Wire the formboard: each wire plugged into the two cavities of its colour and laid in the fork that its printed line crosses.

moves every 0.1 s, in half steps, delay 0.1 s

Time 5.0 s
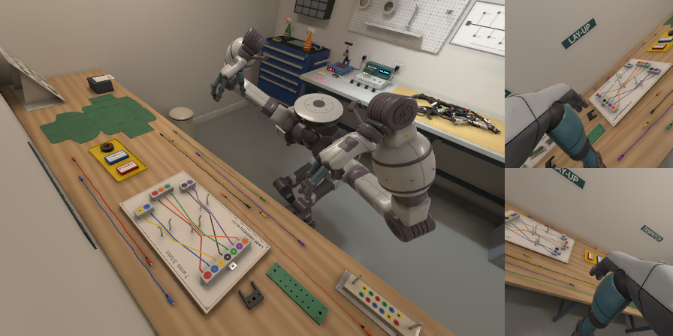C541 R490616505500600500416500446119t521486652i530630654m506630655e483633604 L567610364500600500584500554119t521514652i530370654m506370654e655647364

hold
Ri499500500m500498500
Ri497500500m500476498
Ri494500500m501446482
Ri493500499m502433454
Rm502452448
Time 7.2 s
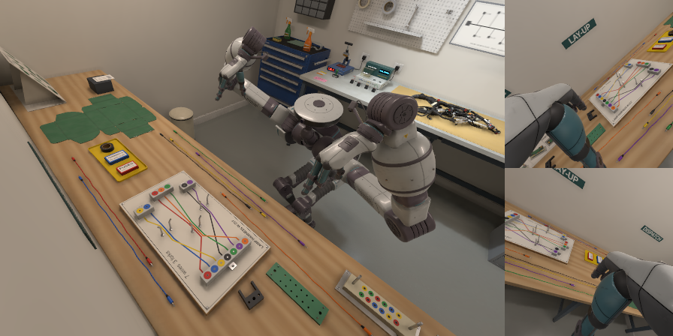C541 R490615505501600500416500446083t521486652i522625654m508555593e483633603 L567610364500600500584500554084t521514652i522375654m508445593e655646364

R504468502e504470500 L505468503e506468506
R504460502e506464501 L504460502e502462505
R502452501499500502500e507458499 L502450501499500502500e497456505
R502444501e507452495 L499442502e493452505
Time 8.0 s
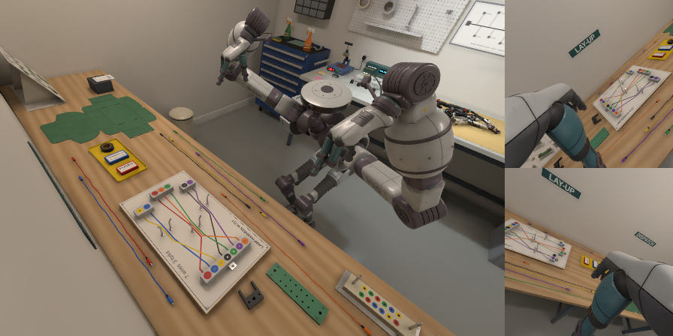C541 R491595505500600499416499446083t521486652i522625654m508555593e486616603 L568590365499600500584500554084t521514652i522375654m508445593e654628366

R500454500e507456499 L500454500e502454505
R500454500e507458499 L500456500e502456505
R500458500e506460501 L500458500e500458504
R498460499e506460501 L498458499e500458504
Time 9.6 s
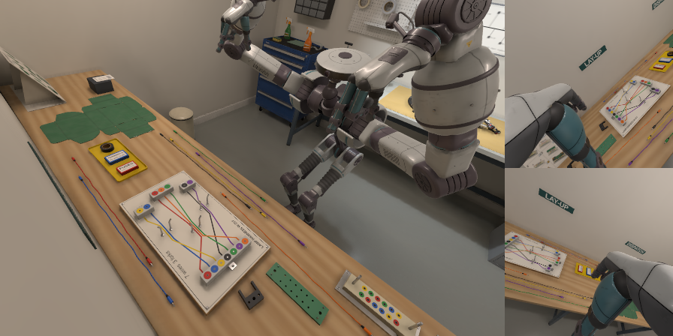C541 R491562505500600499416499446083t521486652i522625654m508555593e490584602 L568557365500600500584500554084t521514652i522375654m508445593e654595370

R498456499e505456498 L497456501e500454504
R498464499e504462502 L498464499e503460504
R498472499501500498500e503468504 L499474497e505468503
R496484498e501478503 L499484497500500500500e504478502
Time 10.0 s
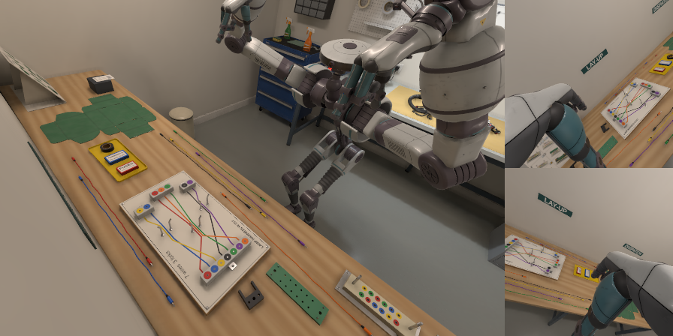C541 R490554505500600500416500446083t521486652i522625654m508555593e491576602 L567549365500600500584500554084t521514652i522375654m508445593e654586371

hold
L498498499
hold
L500496500500500500500
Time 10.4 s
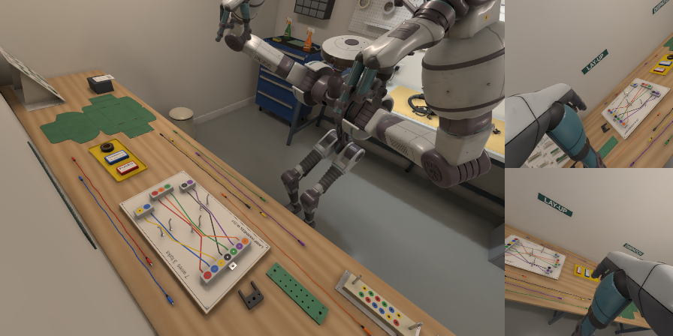C541 R490554505501600500416501446083t521486652i522625654m508555593e491575602 L567549364500600500584500554084t521514652i522375654m508445593e655586371

hold
hold
B502502508
B506506524
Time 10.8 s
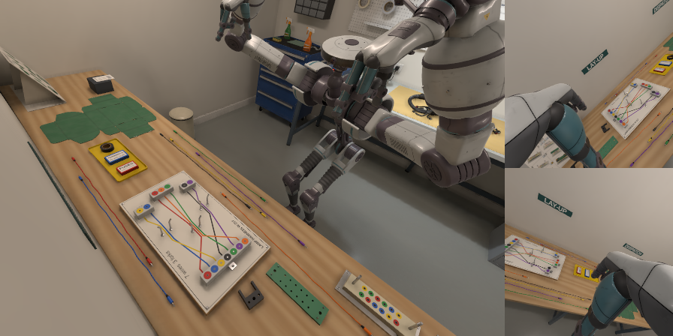C541 R490553504501600500416500445083t521486652i522625654m508555593e490575601 L568548364500600500584500554084t521514652i522375654m508445593e655585370

B510512542
B513516556
B514518562
B514517560
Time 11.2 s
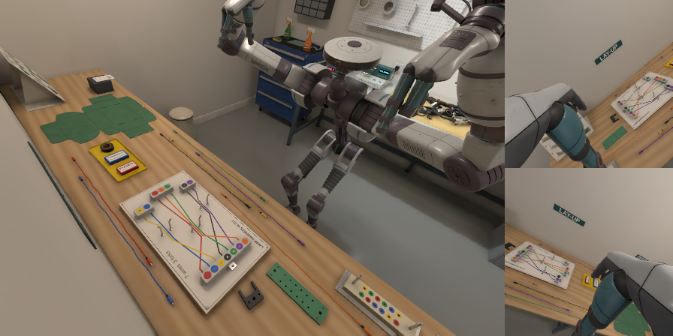C541 R496554474501600500425500434083t521486652i522625654m508555593e483575571 L594548346500600500575500566084t521514652i522375654m508445593e679585366

B512514549
B508509533
hold
hold
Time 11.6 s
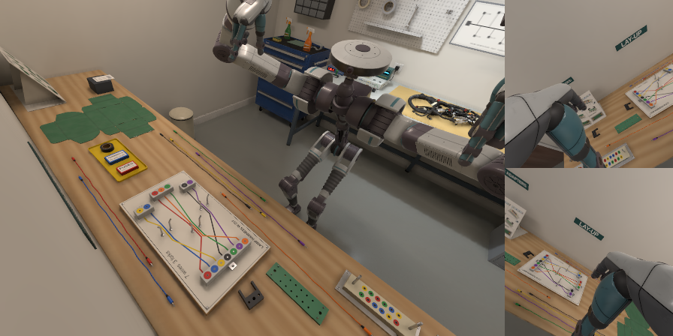C541 R504553452500600501432501426083t521486652i522625654m508555593e480575548 L615549336499600501568500573084t521514652i522375654m508445593e697585365

hold
hold
hold
hold
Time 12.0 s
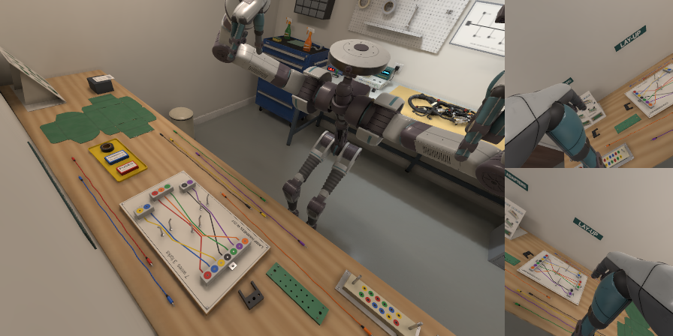C541 R503553455501600500432500427083t521486652i522625654m508555593e480575549 L613548338500600500568500573084t521514652i522375654m508445593e696585365

hold
hold
hold
hold
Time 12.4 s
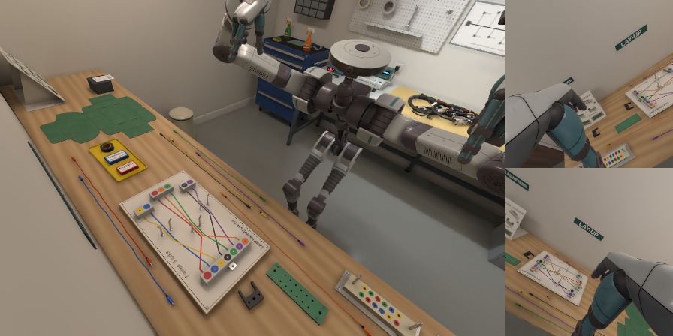C541 R504553454501600500432500427083t521486652i522625654m508555593e480575549 L613548337500600500568500573084t521514652i522375654m508445593e696585365

R502502496i499499500 L501502498i499501500
R508512486t500503501i499496500e502492508 L499508493497504501500t500497501i499504500
R515524472t500507501i500493500e507482513 L498514487495510502500t500493501i500507500e520506504
R526546451t500510501i500493499e510476507 L495528479490520502500t500490501i500507499e536512505
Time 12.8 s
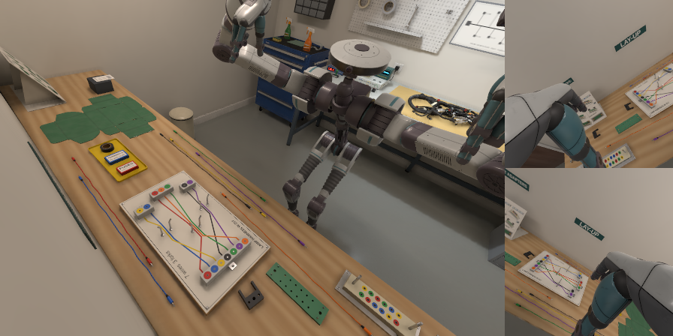C541 R505556451501600500432500427077t522489653i521619656m508555593e481573550 L613550336500600498571501571077t522511653i521381656m508445593e698586365

R539566430t500511501i500493499e505490482 L494540472487528502500t500489501i500507499e541524504
R549580413499502502500t500510500i500493499e500502453 L493550462485534503500t500490500i500507499
R550590402t500510500i500492500 L491556457485536503500t500490500i500508500
R551592400t500511500i500490496 L490558456483536502500t500489500i500510500
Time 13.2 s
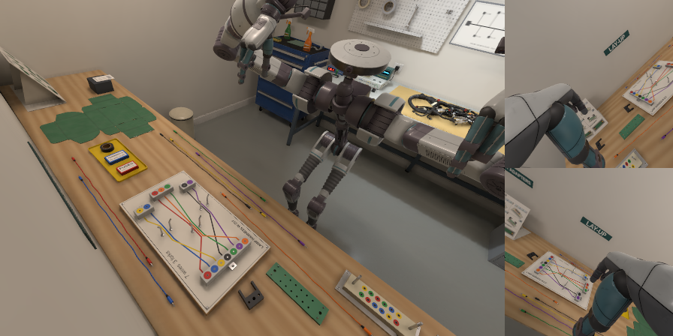C541 R514571435500600500431500428058t522503653i521609655m508555593e481573542 L611559329497599488585509553059t522497653i522391655m508445593e705593366

R552590403497500501500t500510498i501490490 L490558459482536504500t500489500i500511500
R550588406t500510493i502490485 L491554461482536504500t500489500i500511500
R552588407t502510487i503491485 L495552463484536505500t500490500i501511500
R553590406t502510482i502491490 L492554460484538505500t500490500i501511500
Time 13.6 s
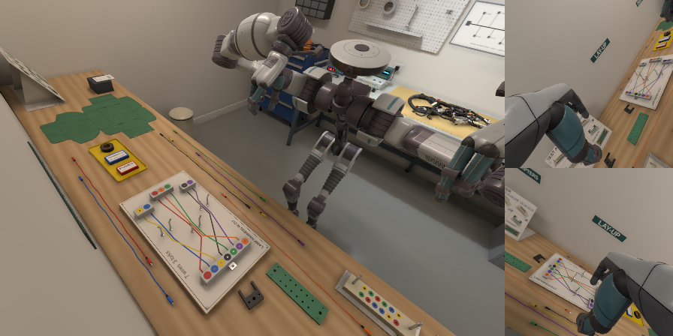C541 R524590415499600500431499428037t522517647i524594639m508555593e482577524 L609570320491597477595516527039t522484653i522405655m508445593e711602366

R552592403497502501500t502507487i502491496e517520416 L493556458482538504500t500491500i501511500
R552590403t500508492i501490499e522524412 L491556457483536502500t500490500i501511500
R551588405t500509498i501489500e525530411 L492554460483536502500t500490500i500505500
R551590405t500509499i501495500e531532408 L492554460482536504500t500490500i500505500
